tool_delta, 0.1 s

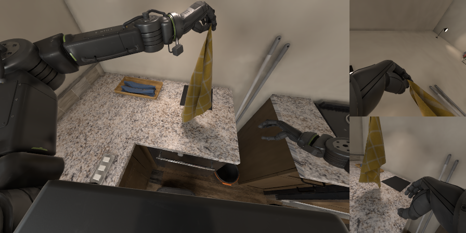R 383 451 240, -52 83 22, 1 -25 97, 35, tips 13 16 105, 18 63 105, 3 64 106, -10 64 102, -23 65 91. L 117 139 442, 74 54 39, -48 84 -26, 0, tips 11 -49 97, 18 -43 104, 2 -44 104, -10 -41 102, -23 -43 92. Base. Head 6 54. Camera 1603, 0 81 58, 100 0 0

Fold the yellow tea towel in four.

R500500500500500500499t500500500i500500500m500500500r500501500l500500500 L500500500t506486490i499514493m501508496r500500500l500500500 B500500500
